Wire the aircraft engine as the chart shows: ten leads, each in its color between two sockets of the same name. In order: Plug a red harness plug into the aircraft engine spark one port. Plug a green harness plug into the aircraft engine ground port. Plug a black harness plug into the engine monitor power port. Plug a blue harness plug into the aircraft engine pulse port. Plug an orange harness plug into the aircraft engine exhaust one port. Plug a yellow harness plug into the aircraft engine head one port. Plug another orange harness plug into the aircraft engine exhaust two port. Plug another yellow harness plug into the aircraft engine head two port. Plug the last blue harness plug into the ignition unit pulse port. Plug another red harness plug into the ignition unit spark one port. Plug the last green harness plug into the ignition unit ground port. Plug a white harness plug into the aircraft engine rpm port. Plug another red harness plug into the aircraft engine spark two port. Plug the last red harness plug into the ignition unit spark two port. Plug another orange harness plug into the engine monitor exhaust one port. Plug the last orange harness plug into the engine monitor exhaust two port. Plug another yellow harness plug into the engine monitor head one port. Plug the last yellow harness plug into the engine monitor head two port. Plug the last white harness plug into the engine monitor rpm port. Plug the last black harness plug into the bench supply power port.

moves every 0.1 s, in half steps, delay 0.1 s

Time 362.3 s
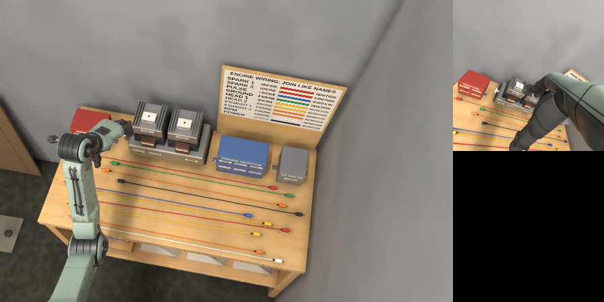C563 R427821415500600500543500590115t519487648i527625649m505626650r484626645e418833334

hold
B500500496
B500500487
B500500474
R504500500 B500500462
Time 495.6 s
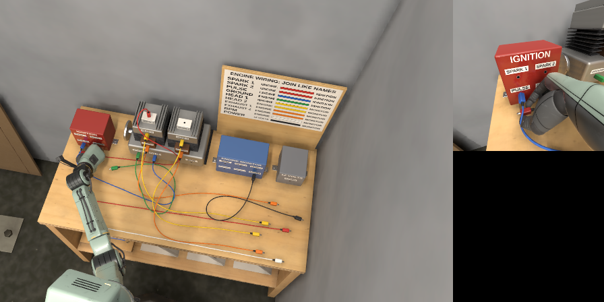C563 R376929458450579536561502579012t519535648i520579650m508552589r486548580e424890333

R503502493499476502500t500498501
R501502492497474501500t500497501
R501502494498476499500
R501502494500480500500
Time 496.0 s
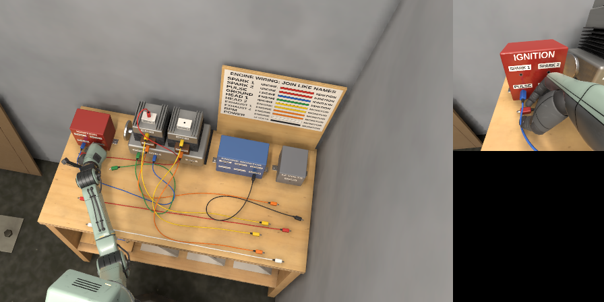C563 R376929456444579526545503589014t519533649i520579650m508552589r486548580e428891333

R502504496499486502500
R501504498499492502500t500499500
R501506498
hold
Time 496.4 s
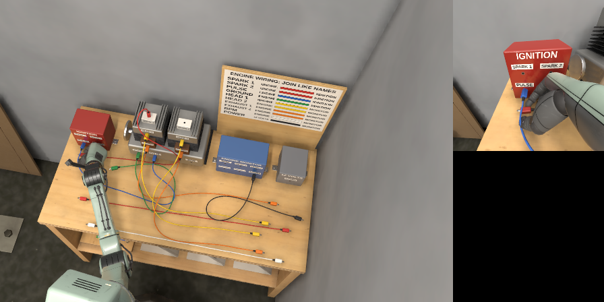C563 R377929456442578522539503592014t519533649i520579650m508552589r486548580e429891333

Rt500499499
hold
Rt500502500i500497500
Rt500504501i500494500
hold
Rt500505500i501493500
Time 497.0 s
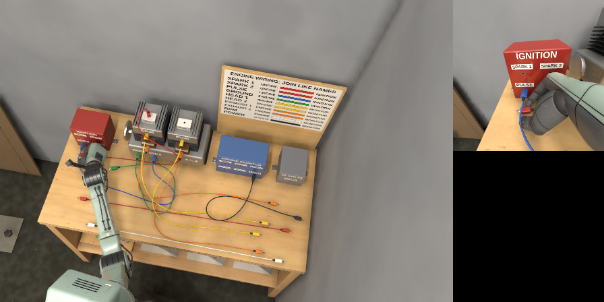C563 R377929456442578522539503592011t519535649i521577651m508552590r486548580e430891333

Rt500506500i501493500
Rt500506499i501493499
Rt500507499i501492499
Rt499505498i500495498
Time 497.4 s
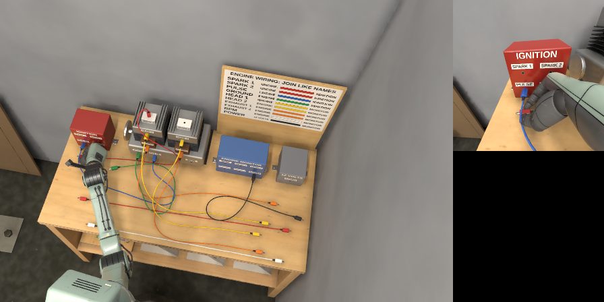C563 R377929455442578521539504592004t520539649i522570651m508552590r486548580e430891333

Rt500510497i501490497m500500497r500500497
Rt500515496i502485495m500500496r500500496
Rt500515496m500500496
Rm500500496r500500497
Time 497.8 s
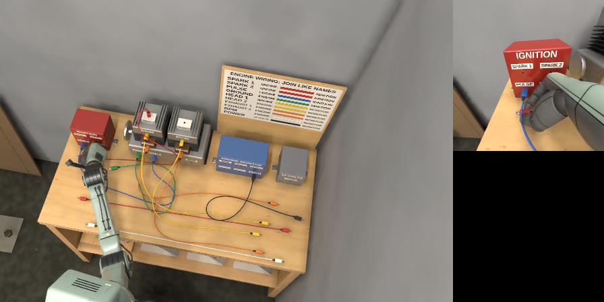C563 R377929456442578522539503592001t520540649i522569651m508553586r486548576e430891333

Rm500500496r500500497
Rm500500496r500500497
Rm500500496r500501497
Rm500500496r500501497
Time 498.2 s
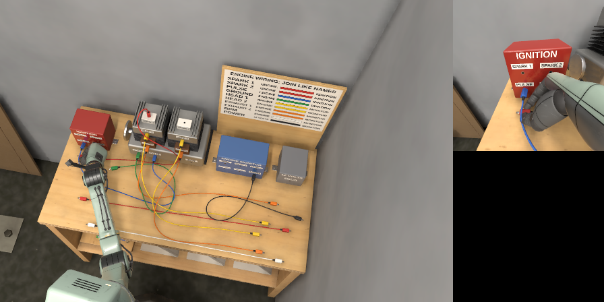C563 R377929456442578522539503592001t520540649i522569651m508553581r486549573e430891333

hold
Rm500501497r500501497
R501502498
R512500498
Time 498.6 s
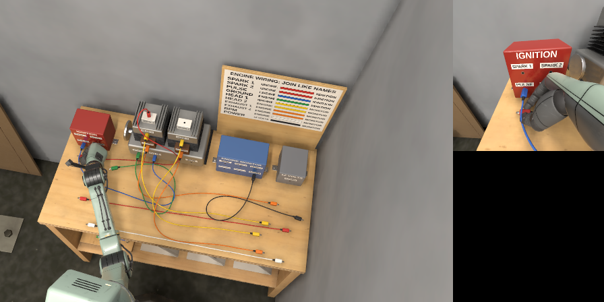C563 R377929455442578522539503592002t520540649i521569651m508554577r486550569e430891333

R523496497m500500499r500502499
R531494494
R533492495t500511497i502489497r500501499
R526480496t500507498i501492498
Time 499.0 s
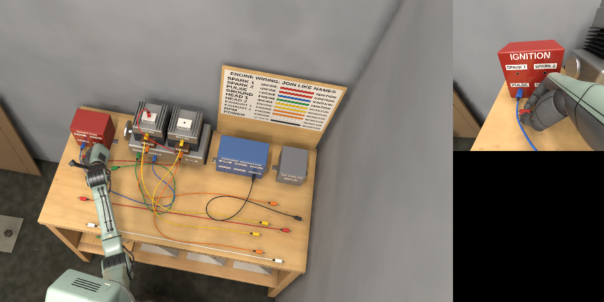C563 R382928454442579521539504592002t520540649i521569651m508554576r486552568e432893331

R519466497m500500501r500499501
R509462500t500508498m500500502r500499502
R502466501
R499478502
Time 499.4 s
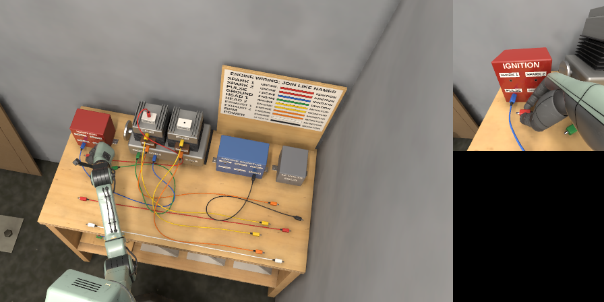C563 R385922454442578522539504592003t520540649i521569651m508554577r486551569e433893331

Rm500500501r500500501
hold
hold
R499496493498510504500t500512497i502488496m500499501
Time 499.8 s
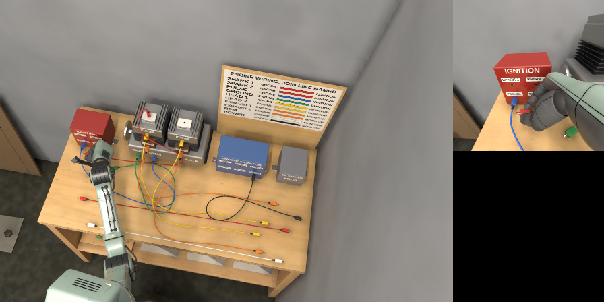C563 R385920454442579521539504592003t520540649i521569651m508554578r486551570e433893331

R497490486495522507500t501518494i503482493
R495486482493534510500t501519494i503481493m500500499r500500499
R493486482492544514500t502523492i504478491m500501498r500500498
R488486482491550516500t502526490i505475489m500501497
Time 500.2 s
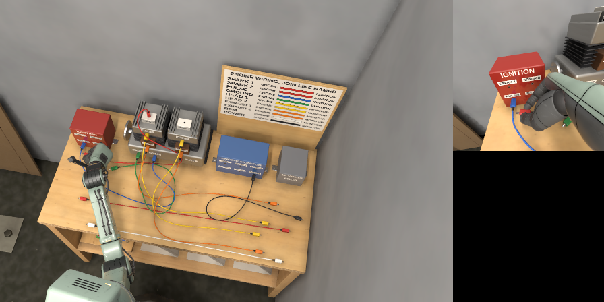C563 R384917451442575532560512579001t520541649i522568651m508554578r486551569e430894328

R487484486490554518500t503531488i506470486r500501499
R486482487488556517500t503534486i506467484
R485482489488558517500t503537484i507464482
R482482492488558517500
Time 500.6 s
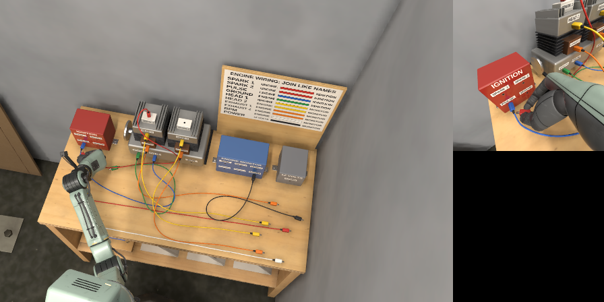C563 R382913449450571550584527546000t520541649i522568651m508554576r486552568e423891329

R481484494488558517500i507464481
R480482496488558517500t505536484
R479482498488558517500
R477482499488556517500
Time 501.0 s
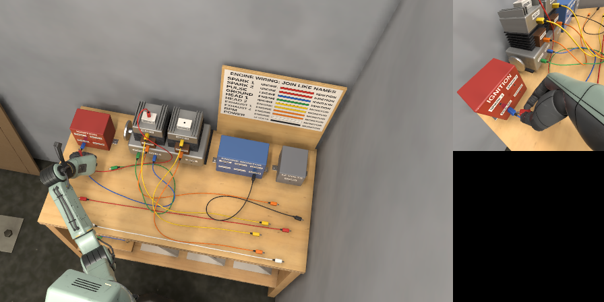C563 R378909448466569564591541504000t520542649i522568651m508554576r486552568e413883338

R478484501488552517500
R484490511490542513500
R492498523494530508500
R500500526496516505500
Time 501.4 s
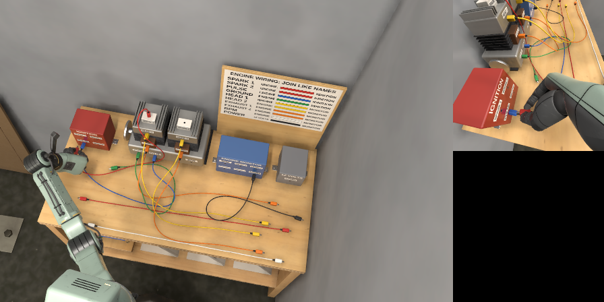C563 R375907451481570568582549472000t520542649i522568651m508554576r486552568e405872347

R502500525
R506500522
R505498519t503531487i506469485m500500499r500500499
R502498512t502524491i504476490m500501498r500501498
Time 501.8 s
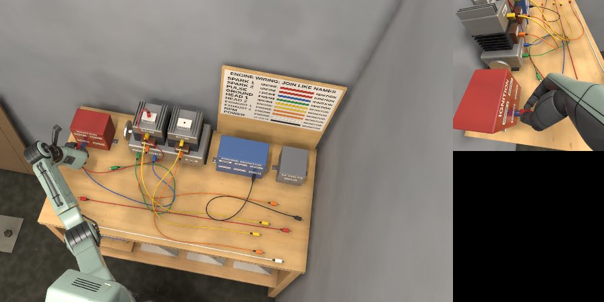C563 R376907456482571568581550470000t520542649i522568651m508554576r486552568e404867352

Rt501517494i503482493
hold
Rt503517495m500499501r500499501
hold
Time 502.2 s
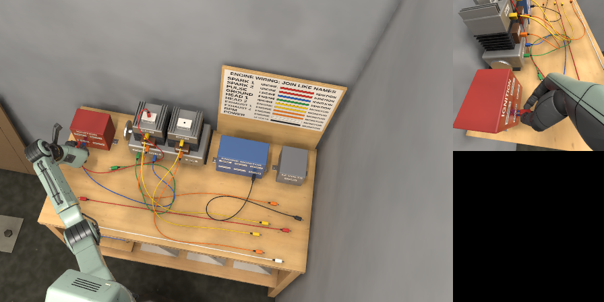C563 R376907457481571568582550470002t519541649i522568651m508555574r486552566e404867352

hold
R499500502500504500500
R498498504497508501500
R496498505496512500500
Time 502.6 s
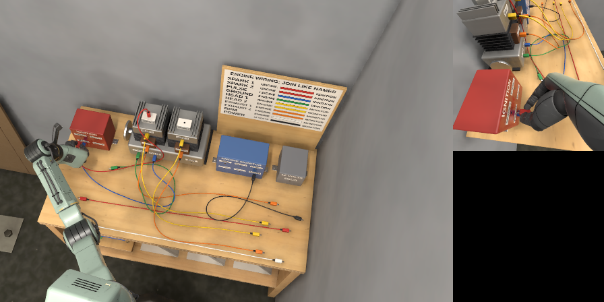C563 R376907457483572568580550467001t520541649i522568651m508554575r486552567e403865353

R496500505494518499500
R495500507493518501500t502521493i503481493
R497498507495514502500t502524491i504477491
R502498512497508501500t503528490i505474489
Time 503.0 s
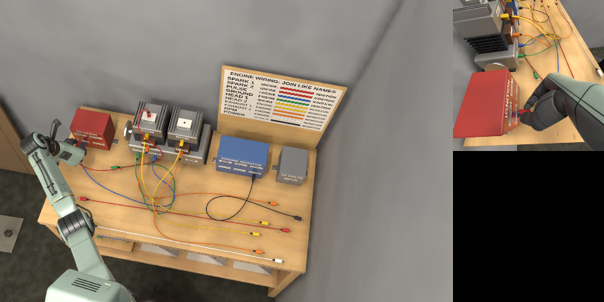C563 R375907458491574566575548456001t520541649i522568651m508554575r486552567e399855359

R503498514t502521493i504479492
R504498515t502518494i503482493
R503498514
hold
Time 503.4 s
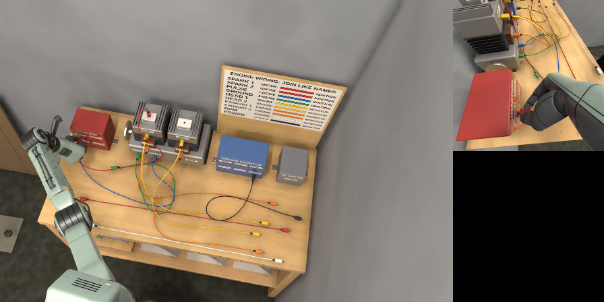C563 R375907461492575566575548455001t520542649i521569651m508554575r486552567e399850362

Rt503521493i504478491
R503500503t504524491i505474489
Rt504528489i505471487
Rt505533486i507466484
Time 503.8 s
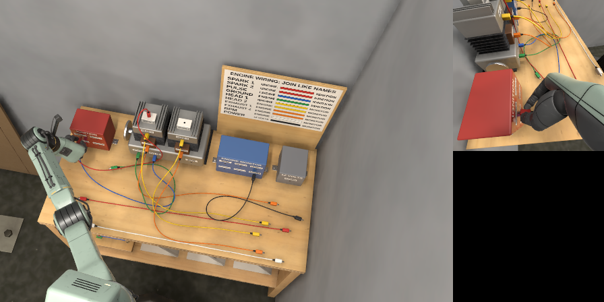C563 R376907461492575566575548455000t520542649i522569651m508554575r486552567e399850362

R505502509504498500500t505536484i507463481
R506502511507494499500
R507502514505494498500t506535484
R506502516
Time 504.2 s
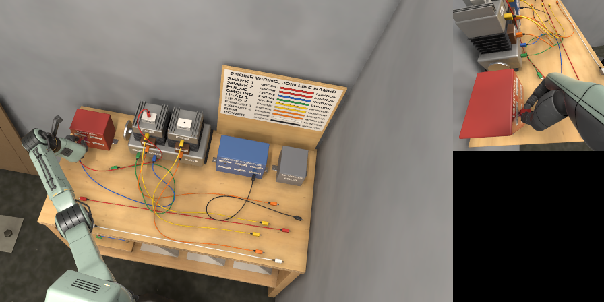C563 R376907462490573568577549458000t518543648i522569651m508554575r486552567e400852361

R505502519
R505502519502500501500
R504500515
Rt509533485i507463481
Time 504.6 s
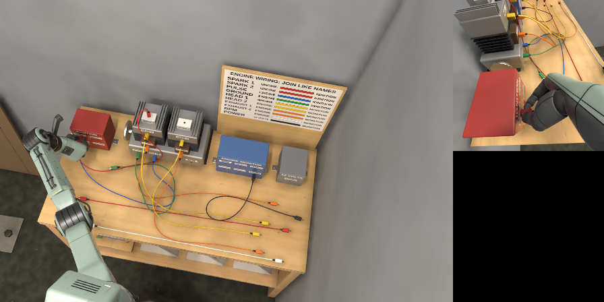C563 R376907464490573568577549459000t517544648i522569651m508554575r486552567e400850362

R502502505
R501502498
R501502498
R501500498t510534485
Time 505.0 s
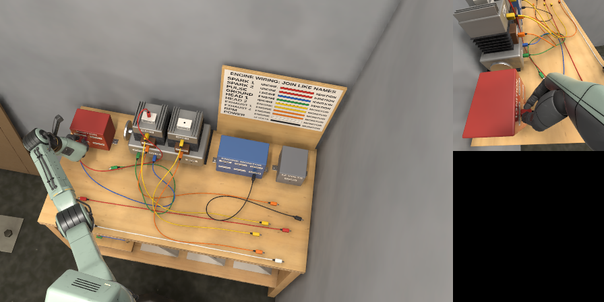C563 R376908463490573568577549459000t518543648i522569651m508554575r486552567e400852361

hold
hold
Rt505520493i503479492
Rt500502499i500498499
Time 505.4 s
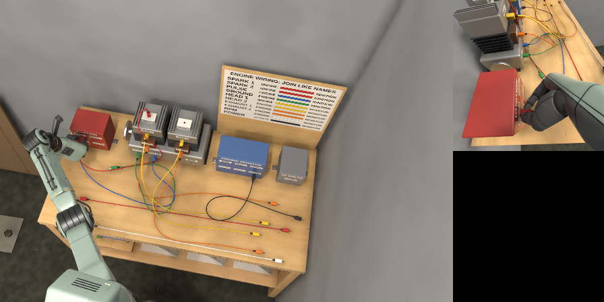C563 R376907463490572568577549459000t518543648i521569651m508554575r486552567e400853361

Rt500499500i500501500
hold
Rt501500500
Rt501500500i500501500
Rt501497500i500504500
Rt501493500i499509499m500499506r500498505
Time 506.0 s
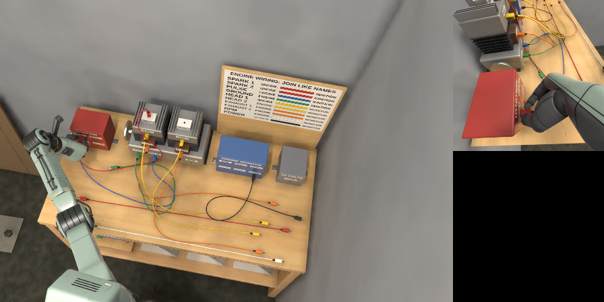C563 R376908463490572568577549459005t518539648i521572651m508554575r486552567e400853361

Rt502493500i499507499m500499505r500499506
R500500500t501496500i499503499m500499508r500499506
Rt502498500m500500505r500499506
Ri500499500m500501505r500499506
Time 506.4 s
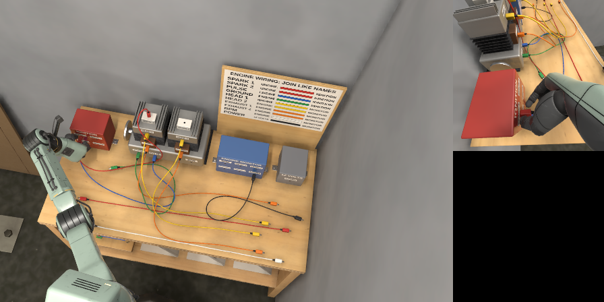C563 R376908463490572568577549459012t518534648i520578650m508552584r486550575e400853361

Rt502498501m500501504r500499504
Rr500499502
R501494494m500500502
R501482477t503498501m500500502r500500501
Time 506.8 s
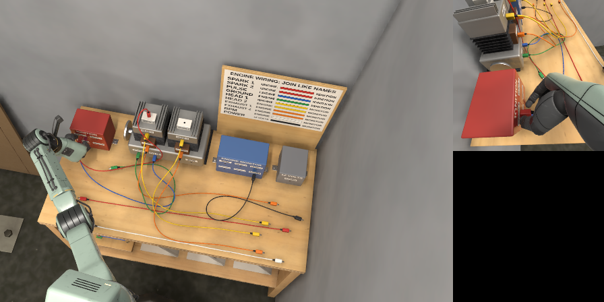C563 R376907463490572568577549459013t519533649i521578650m508553588r487548579e400854360

R503474462501498498500t501500500
R508474457502490496500t500502500m500499501
R509474458502486496500t499502499
R513478460502482494500t499501500
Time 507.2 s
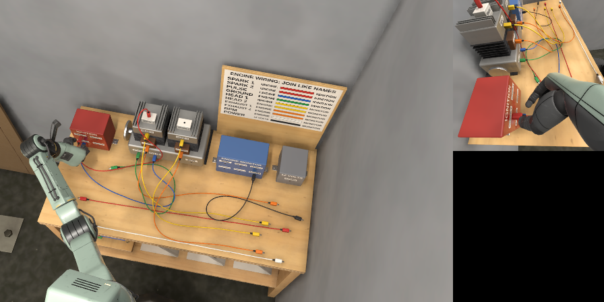C563 R378901454487572568580548464012t520534649i521578650m508552589r486549580e403866352

R519490471504466491500
R525504483506450487500
R530508491506444485500
R531510494507444483500
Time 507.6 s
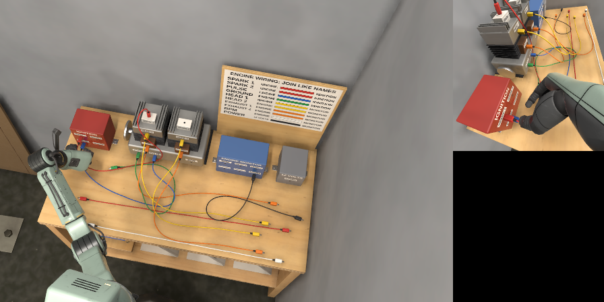C563 R382900449470572563591542495012t520534649i521577650m508552589r486549580e411879342

R528510495509444484500
R527510494508442486500
R529508497508442486500
R530508500508442486500
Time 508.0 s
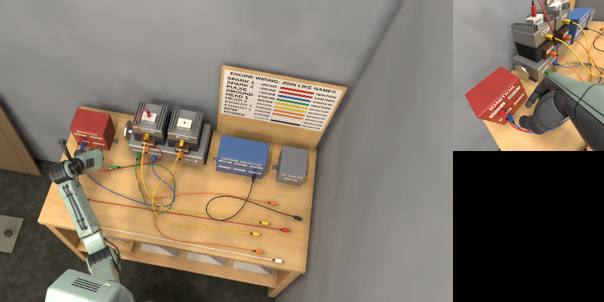C563 R387902448453573550587530538011t520534649i521577650m508552589r486549580e422889333

R528508501506444485500
R528508501506444485500
R527506503508442486500
R527506503508442486500
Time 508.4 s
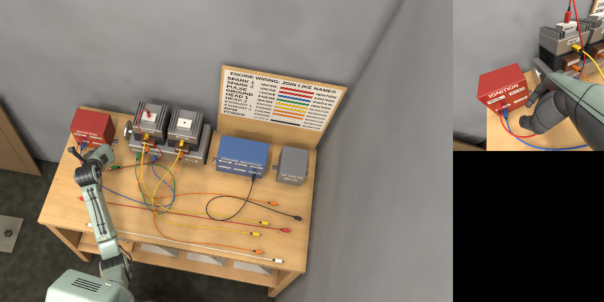C563 R393904447444577530565518574011t520534649i521577650m508552589r486549580e432893330

R526508505508442486500
R525508507506442485500
R526508509506444487500
R526508509506446487500
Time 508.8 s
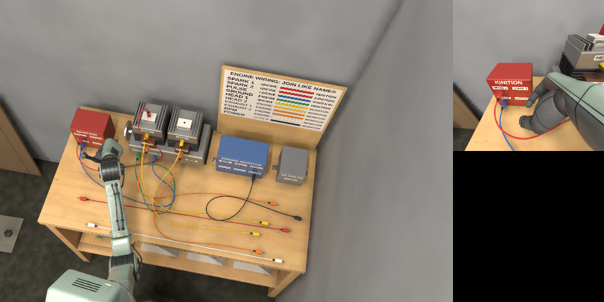C563 R399906448444582509528509596011t520534649i521577650m508552589r486549580e438892334

R523520508506450487500
R517528507505458489500
R510536502502474494500
R506534502501490498500
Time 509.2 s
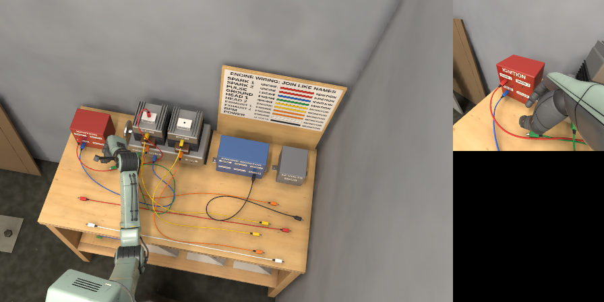C563 R403912448450586495497504600011t520534649i521577650m508552589r486549580e442889339

R503522499
R501506498500500500500
hold
hold
R498510499500506500500
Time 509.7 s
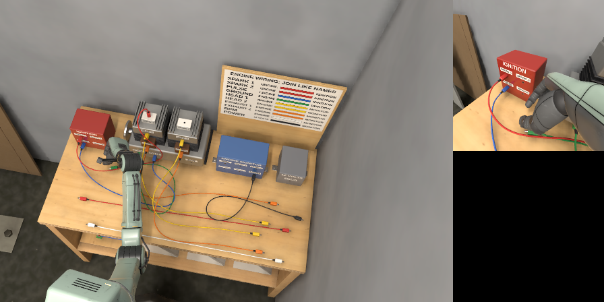C563 R403915448450586494496504600011t520534649i521577650m508552589r486549580e443889339

R496522498500510500500
R494532498503516499500
R494538498503520499500
R495542496500518500500
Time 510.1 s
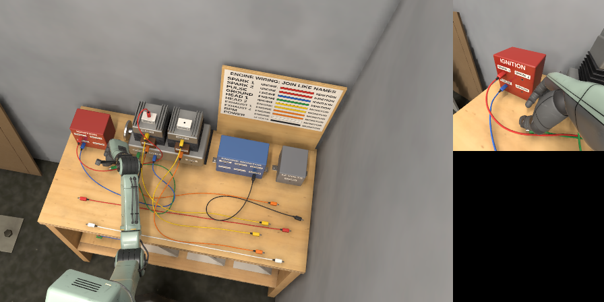C563 R402920448450587500506504600011t520534649i521577650m508552589r486549580e441892334

R495538496500512500500
R501532494
R502522490500498500500
R505512485500494500500
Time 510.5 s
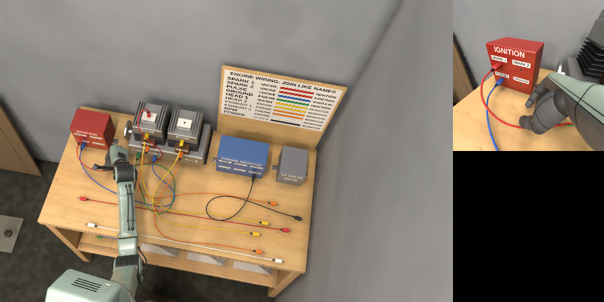C563 R402928447450587503513504599011t520534649i521577650m508552589r486549580e441894330

R507504479500490500500
R511500479500488500500
R514500487500490500500
R518502495500492500500
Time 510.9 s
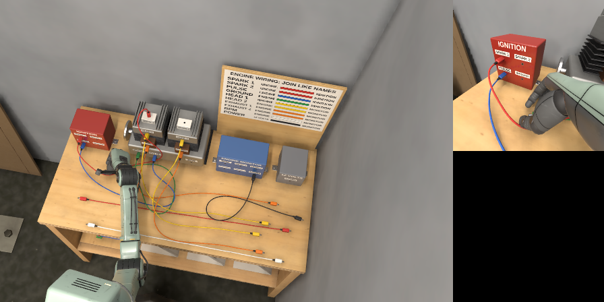C563 R404929443450587500505503600011t520534649i521577650m508552589r486549580e443895328

R522502501500492500500
R522500505500492500500
R522500505500492500500
R519502506498494499500
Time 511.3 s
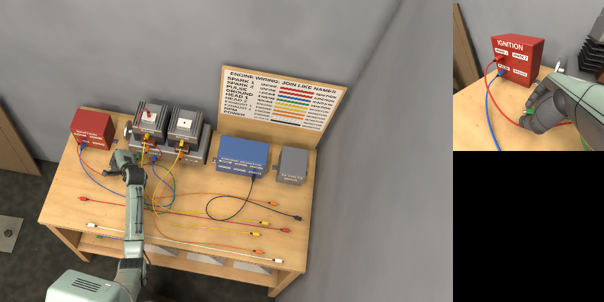C563 R408929443450587497499503600011t520534649i521577650m508552589r486549580e445894330

R515504505498496499500t499501500
R508504501500498500500i499501501
hold
hold
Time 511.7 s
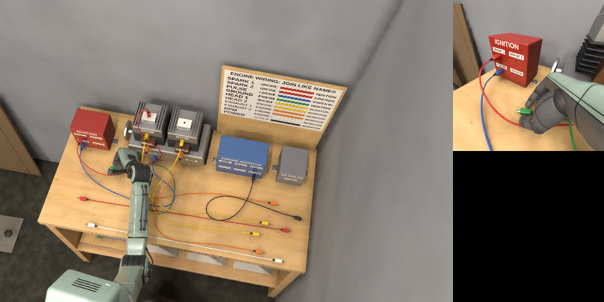C563 R411929444450586495496503600010t520535649i521576650m508552589r486549580e446893331

hold
Rt500502500i500498500
Rt500506500i500495500
Ri501494500
Rt500506500i501493500
